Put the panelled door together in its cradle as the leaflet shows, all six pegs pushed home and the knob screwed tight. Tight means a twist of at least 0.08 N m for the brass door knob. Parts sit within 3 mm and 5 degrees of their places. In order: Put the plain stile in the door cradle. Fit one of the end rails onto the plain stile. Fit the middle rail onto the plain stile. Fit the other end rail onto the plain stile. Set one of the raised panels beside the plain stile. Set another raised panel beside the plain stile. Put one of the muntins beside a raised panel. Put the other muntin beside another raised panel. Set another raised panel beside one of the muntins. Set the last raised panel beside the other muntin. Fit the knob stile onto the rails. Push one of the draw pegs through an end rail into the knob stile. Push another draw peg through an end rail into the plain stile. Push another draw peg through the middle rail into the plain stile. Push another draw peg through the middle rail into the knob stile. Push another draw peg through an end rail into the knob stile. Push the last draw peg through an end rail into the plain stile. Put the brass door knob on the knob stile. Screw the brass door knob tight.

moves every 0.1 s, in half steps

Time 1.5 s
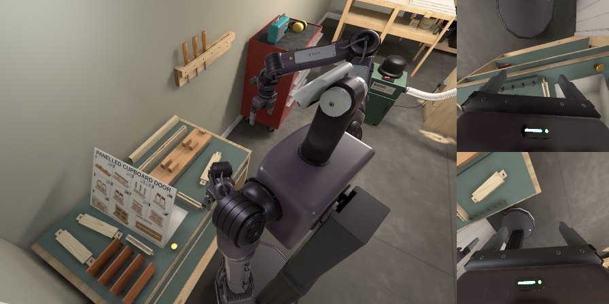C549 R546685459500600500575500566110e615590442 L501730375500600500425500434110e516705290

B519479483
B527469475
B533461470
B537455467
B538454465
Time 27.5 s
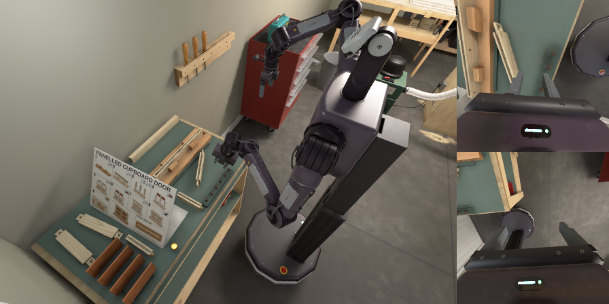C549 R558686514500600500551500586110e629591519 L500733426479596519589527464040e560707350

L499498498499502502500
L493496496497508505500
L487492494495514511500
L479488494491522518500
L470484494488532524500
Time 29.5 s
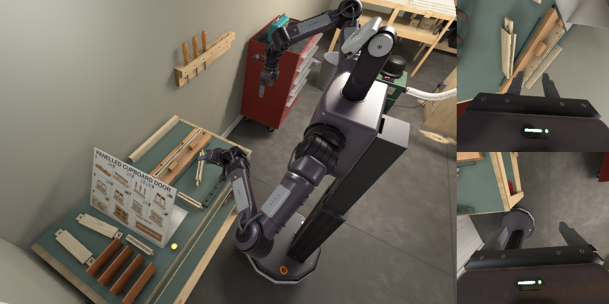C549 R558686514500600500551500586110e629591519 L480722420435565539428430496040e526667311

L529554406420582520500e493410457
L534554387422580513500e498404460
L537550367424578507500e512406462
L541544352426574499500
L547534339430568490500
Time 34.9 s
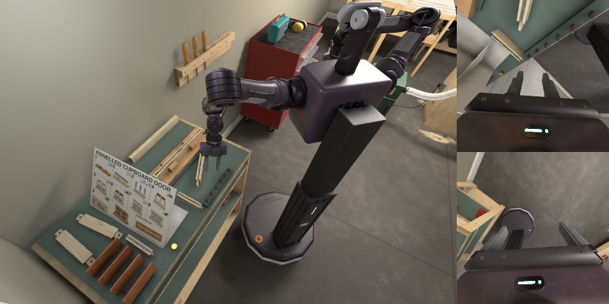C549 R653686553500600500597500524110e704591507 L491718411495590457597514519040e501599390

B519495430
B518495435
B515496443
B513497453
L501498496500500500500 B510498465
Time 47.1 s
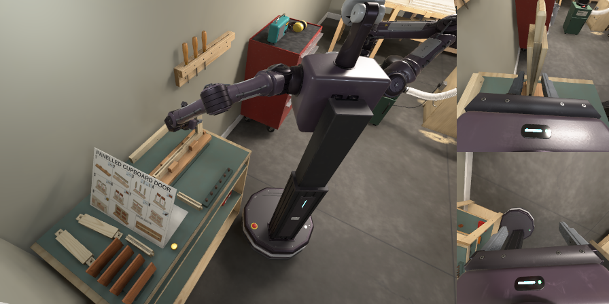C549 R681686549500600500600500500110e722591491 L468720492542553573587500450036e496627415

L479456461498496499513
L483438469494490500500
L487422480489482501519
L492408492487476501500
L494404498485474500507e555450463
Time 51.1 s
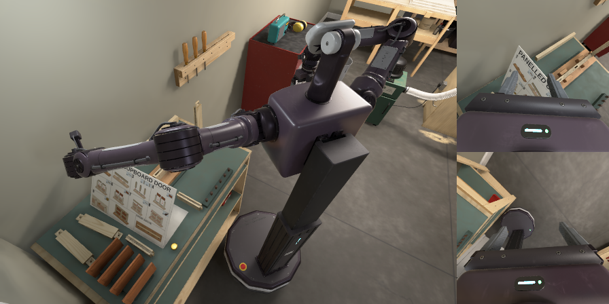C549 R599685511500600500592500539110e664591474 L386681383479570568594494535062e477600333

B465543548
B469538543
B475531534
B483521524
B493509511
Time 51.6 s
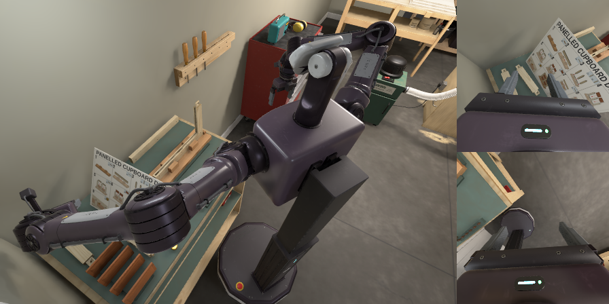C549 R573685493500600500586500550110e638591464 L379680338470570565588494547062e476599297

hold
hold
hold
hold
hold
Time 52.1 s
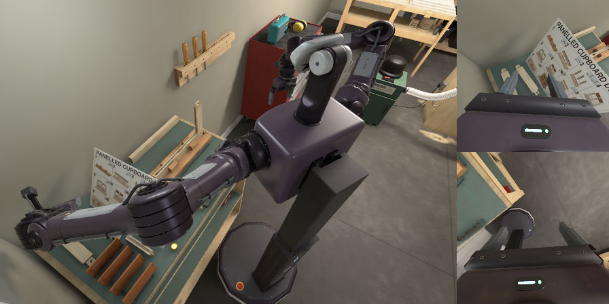C549 R573686495500600500586500550110e638591464 L379680340471570565588494547062e475599296

hold
hold
hold
hold
hold
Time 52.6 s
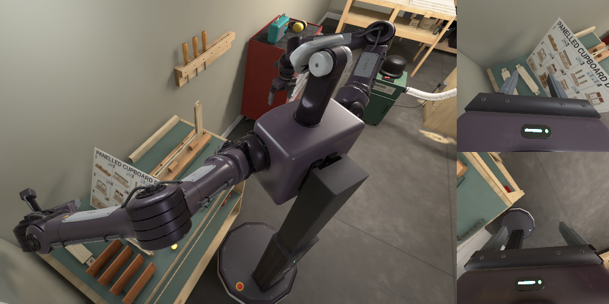C549 R573686494500600500586500550110e638591464 L379680339471570565588494547062e475599296

R502504499e498506501 L503504497e498508501
R501518496e498518501 L501518496e498522501
R503534497e498534501 L502534499e498536501
R504546499e497542503 L504546501e496544501
R504552501e497544505 L504550501e494546500
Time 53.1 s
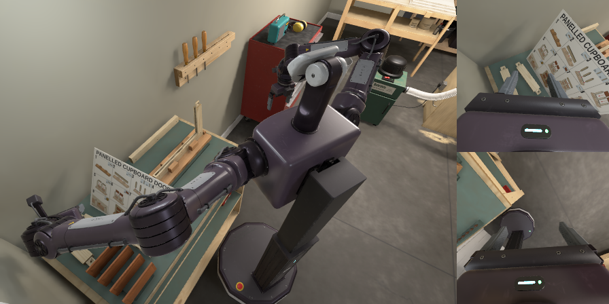C549 R573694494500600500586500550110e637598464 L379689339471570565588494547062e475606296

R502546501e497540503 L504542501e496542501
R502536499e498538499 L502534499e500540500
R505534497e498538499 L503534497e500540500
R505536497e498538499 L503536497e498540501
R502538499e498540501 L504538499e498540501
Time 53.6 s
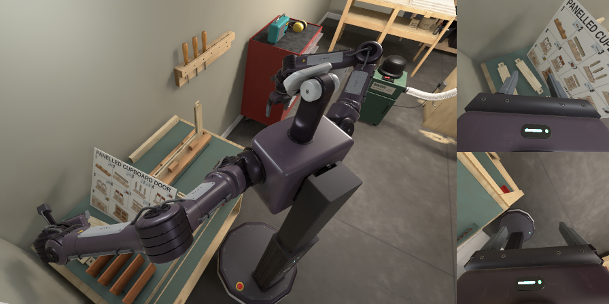C549 R573706494500600500586500550110e637609464 L379700339471570565588494547062e475618296

R502536501e498540501 L504534501e499540502
R502526501e499534498 L502524501e502534501
Re499518498
hold
R504500499
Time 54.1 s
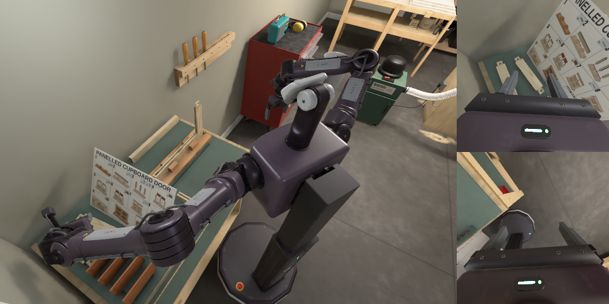C549 R573710494500600500586500550110e638616464 L379705339471570565588494547062e475624296

hold
hold
L490516497498494499500
L477536494496486499500
L463556492494480498500
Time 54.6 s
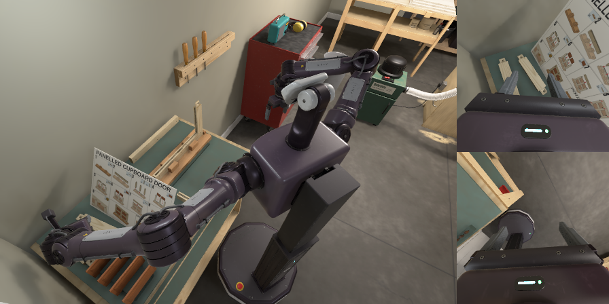C549 R573710494500600500586500550110e638616464 L375710338467572561585494553062e473626296

L453566490492474498500
L451572489492472500500
L449574489492470500500
L449574489494468500500
L451572489494470500500
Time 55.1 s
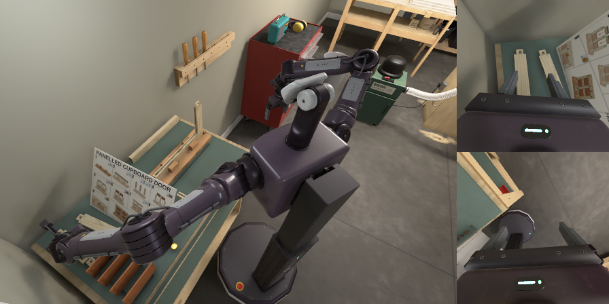C549 R573710494500600500586500550110e638616464 L360731336453576545567497574062e461636300

L453566490496472501500
L459558491495474503500
L473536493497482503500
L487518494499490502500
L497504497
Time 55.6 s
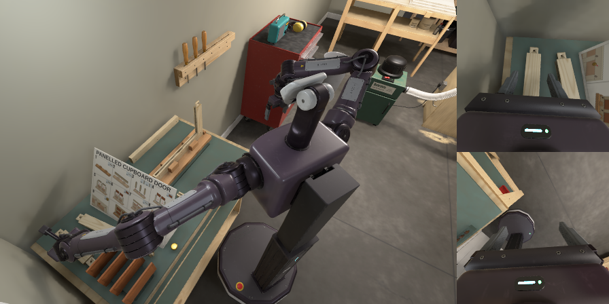C549 R573710494500600500586500550110e638616464 L352743334446576535554500584062e454646305

hold
L502498499
hold
hold
hold
hold
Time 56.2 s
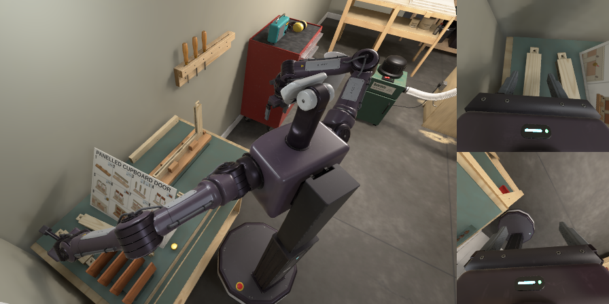C549 R573710494500600500586500550110e638616464 L352743334446576535554500584062e453646306

L504514499
L502530501
L501542502
L502546501498500499500
L504542501
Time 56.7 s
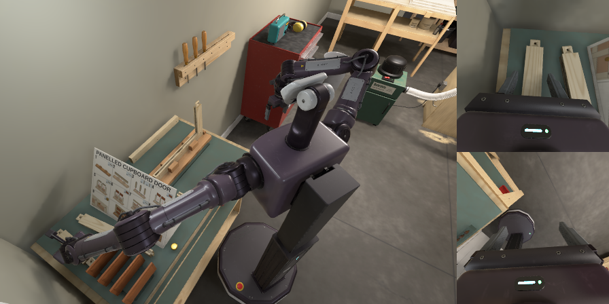C549 R573710494500600500586500550110e638616464 L352753334446577535554500584062e450651309

L504534501
L502526499
L502522499
L502516499
L502508499
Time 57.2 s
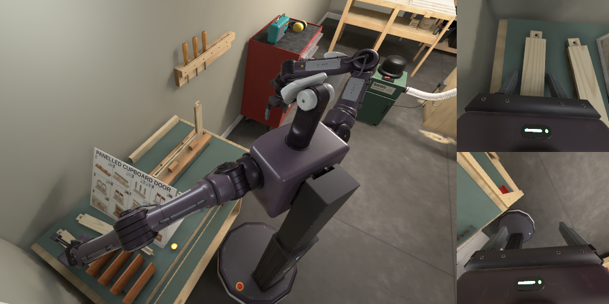C549 R573710494500600500586500550110e638616464 L352760334446577535554500584062e447656312

hold
hold
L504498501500500500460
L502498501500500500460
L502498499500500500460
hold
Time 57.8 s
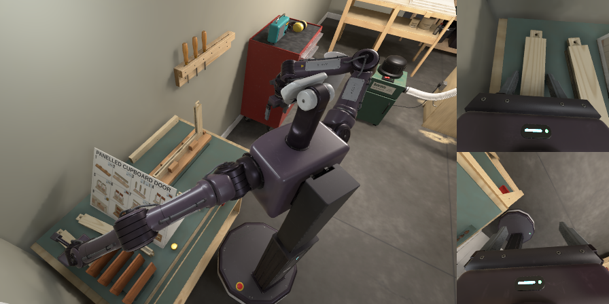C549 R573710494500600500586500550110e638616464 L352761334446577535554500584052e447656312

L502496499500500500460
L502496499500500500490
L502496501499500502490
L502496501501500502490
hold
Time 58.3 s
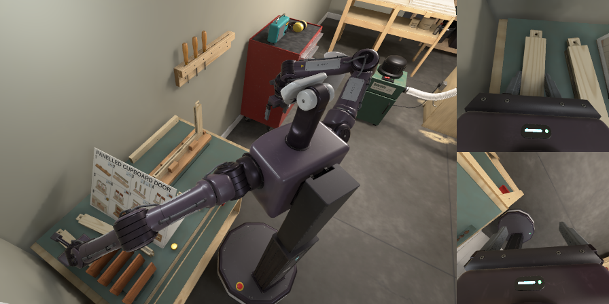C549 R573710494500600500586500550110e638616464 L352760334446577535554500584045e447656312

L502498499500500500500
hold
hold
hold
L504486499
L504472499
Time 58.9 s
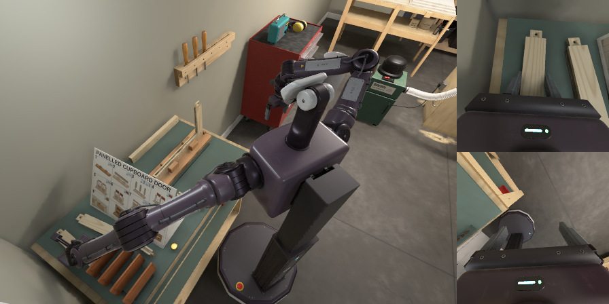C549 R573710494500600500586500550110e638616464 L352760334446577535554500584045e447655312

L504454499498502501500
L508442500495506505500
L515432500490512508500e527464470
L518424501485518510500
L522418504480522513500
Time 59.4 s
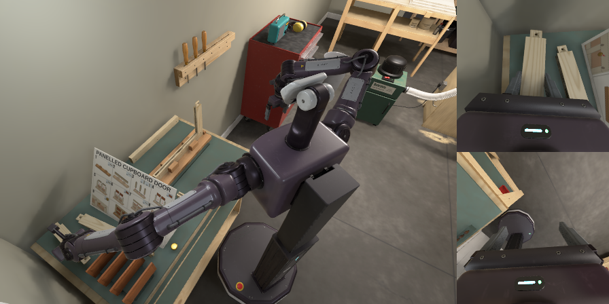C549 R573710494500600500586500550110e638616464 L354744335445576533561510579045e454645305

L524416502477522515500
L524416502478522513500
L524416502478524513500
L524416502478524513500
L525416500478524513500
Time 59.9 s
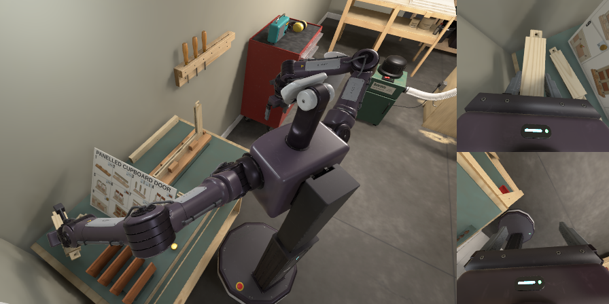C549 R573710494500600500586500550110e638616464 L360721335441576529573534559045e465628301

L525416500478522513500e539450500
L524416502476522512500
L524414502476522512500
L524416502476524512500
L524416502476524512500
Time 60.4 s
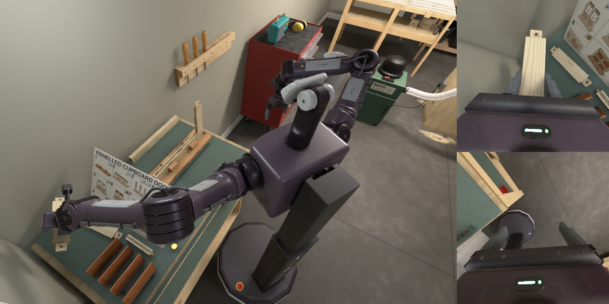C549 R573710494500600500586500550110e638616464 L366698336438575525578554531045e477613303

L522416502476522512500e544464507
L524416502476522512500e544486489
L525416500477522510500e543498478
L525416498475522510500e537514468
L525418500475522510500e526528463
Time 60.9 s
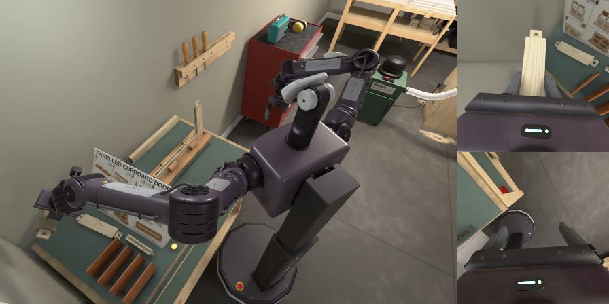C549 R573710494500600500586500550110e638616464 L372676336435573521575566500045e489609300

L522424502477520508500e516528471
L518432501480516507500e509520482
L512454501486510507500e504510491
L508474500493506504500e501504496
L504488499
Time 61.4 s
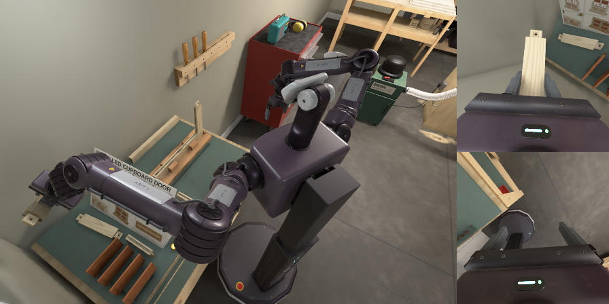C549 R573710494500600500586500550110e638616464 L376661337433572518569569479045e493614295

hold
hold
hold
L504496499 B499500497
B495499487
B489498472
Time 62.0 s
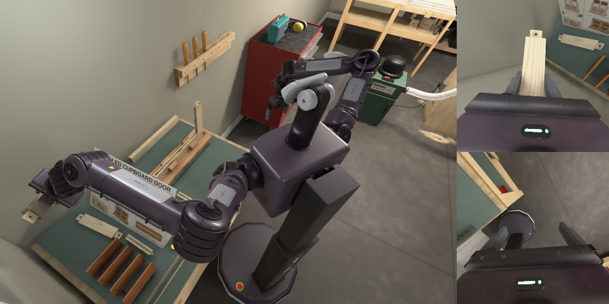C549 R575710493500600500587500549110e640616462 L376661339434572519569569478045e492614295

B483498458
B479497447
B475497438
B473497432
B472497429
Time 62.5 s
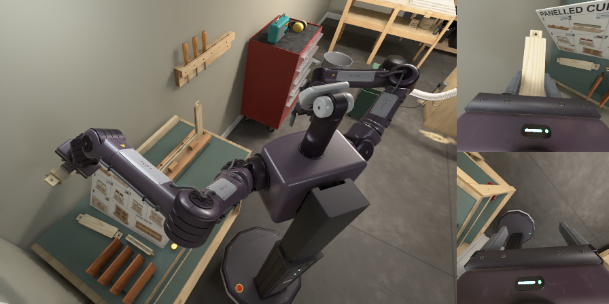C549 R609710479500600500596500529110e665616435 L382660370439572533562569464045e486614303

B472497429
B473497432
B476497438
B480497448
B484498459
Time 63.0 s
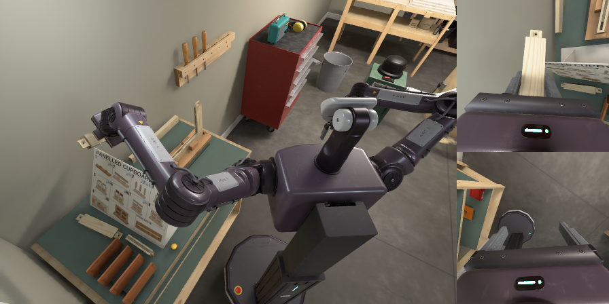C549 R643710453500600500600500505110e687616397 L396660403449572546552569450045e481614313

B489499472
B495499486
hold
hold
hold
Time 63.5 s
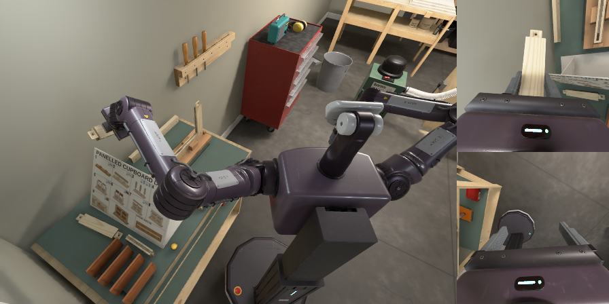C549 R649710447500600500600500500110e690616389 L400661411451572549549569447045e480614316

hold
hold
hold
hold
hold
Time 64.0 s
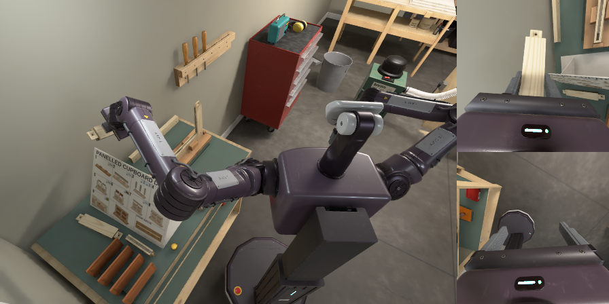C549 R649710447500600500600500500110e690616389 L400660410451572549549569447045e480614315

L517508507497506505500e492510498
L531520514491510512500e486522492
L546532520485516517500e479530494
L557538527482520520500e476530498
L562540533482522522500e481514508
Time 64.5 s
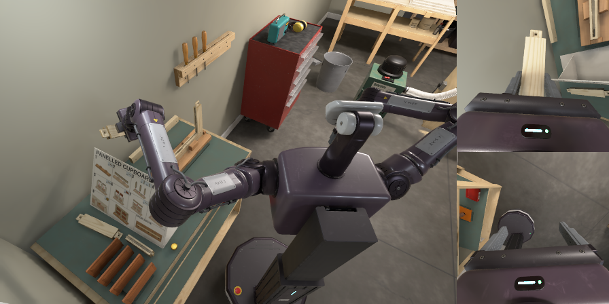C549 R649710447500600500600500500110e690616389 L409667415448571548534568435045e476620314

L562542533480522522500e489496518
L562544531478522521500
L562544531478522521500
L562544533480522520500
L562544533480522520500
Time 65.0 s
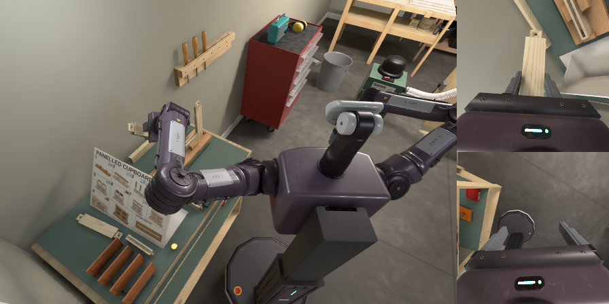C549 R650710447500600500600500500110e690616389 L426680425444569545505557418045e473617321

L560544530478522521500
L560544530478522521500
L562544533478522521500
L562542533476522519500
L560542530476522519500
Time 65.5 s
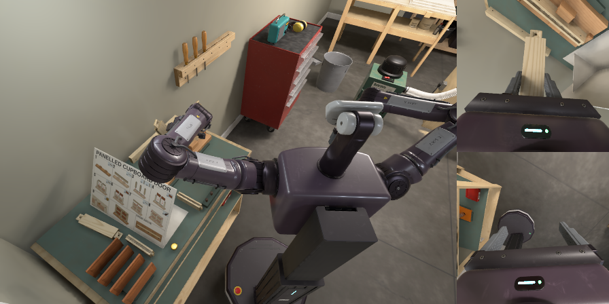C549 R650710447500600500600500500110e690616389 L442693435439567542477536409045e465614341

L560542530478520521500
L556540529478518519500
L551538528479516517500
L549534525481516516500e536474615
L550534523482518514500e559464613
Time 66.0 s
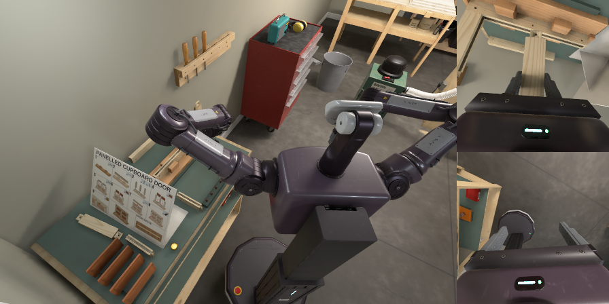C549 R649710447500600500600500500110e690616388 L457704443434565539457511410045e465614372

L542528519483516510500e547484589
L528518512490508506500e526498557
L512508501495504503500
hold
hold
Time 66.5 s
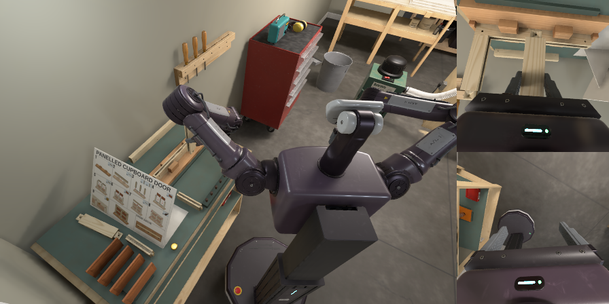C549 R650710447500600500600500500110e690616388 L463709447434564538450500414045e472611385

hold
hold
hold
hold
hold
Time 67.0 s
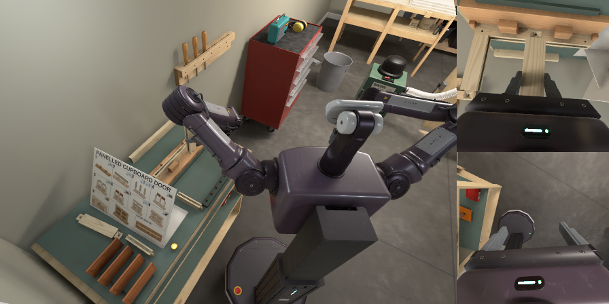C549 R650710447500600500600500500110e690616388 L463709447434564538450500414045e472611385

L499498498
hold
hold
L498498499
L486500505
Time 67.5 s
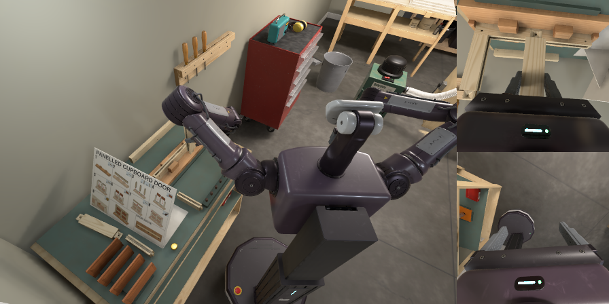C549 R650710447500600500600500500110e690616388 L463709447434564538450500414045e472611385

L474504512
L460508518
L452508525
L449510528
L452512527
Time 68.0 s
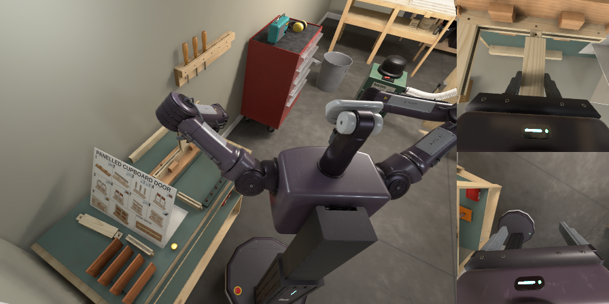C549 R650710447500600500600500500110e690616388 L450712454434564538450500413045e467615382

L462514519501500502500
L474516512
L489520503
L498520499
L503522497
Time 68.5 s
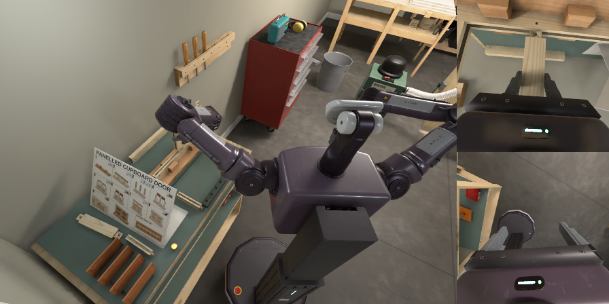C549 R650710447500600500600500500110e690616388 L446718457433564538450500413045e466619384

L501526498
L499524498
L499518498
L501508498
L501504498
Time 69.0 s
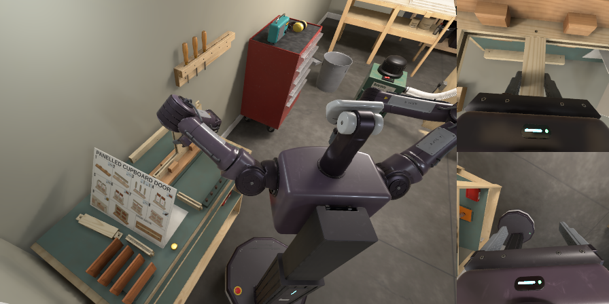C549 R650710447500600500600500500110e690616388 L446723457433563539450500413045e466621388

hold
hold
hold
L501504498501500498514
hold
hold
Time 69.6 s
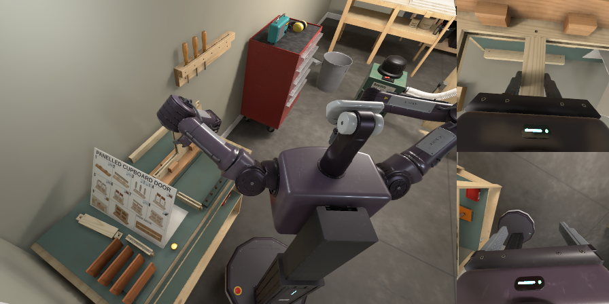C549 R650710447500600500600500500110e690616389 L446723457433563539450500413045e466621388

hold
hold
hold
L501498496500500500500
hold
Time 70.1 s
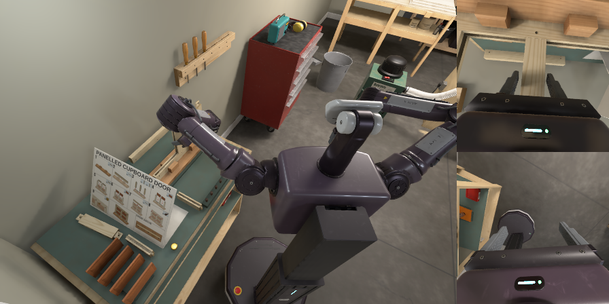C549 R650710447500600500600500500110e690616388 L445724457433564539450500413059e466621388

hold
hold
hold
L510488492
L523476485
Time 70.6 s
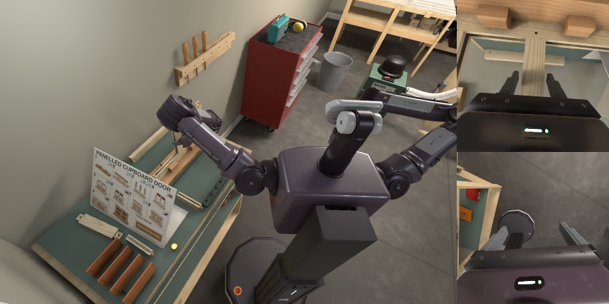C549 R649710447500600500600500500110e690616388 L447722456433564539450500413059e466621387

L532462480
L535452476505496497500
L528440480510490494500
L516430488515484491500e497482464
L504424493518478486500e501478459
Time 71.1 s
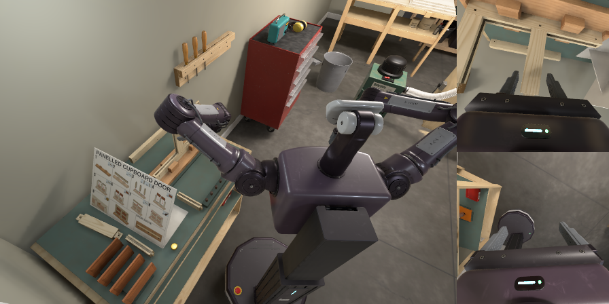C549 R650710447500600500600500500110e690616388 L454707452434564539458511410059e467615380

L496424491521476485500e514464456
L486426482523476485500e508470446
L479432472523474485500e496488437
L467446460523474485500e500488430
L456460449523476485500e504490420
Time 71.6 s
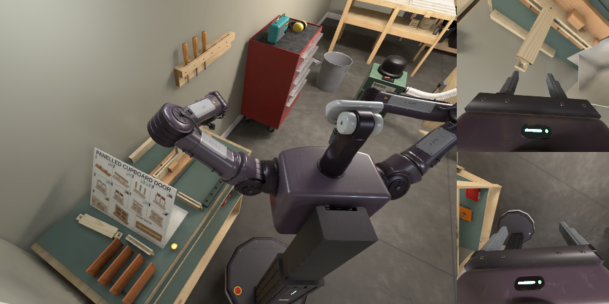C549 R650710447500600500600500500110e690616388 L448689445434566537484535408059e467609362

L451470442522476487500
L450478439522474487503
L448484439523474485500
L446488436523476485500
L447490434520476487500e504532420
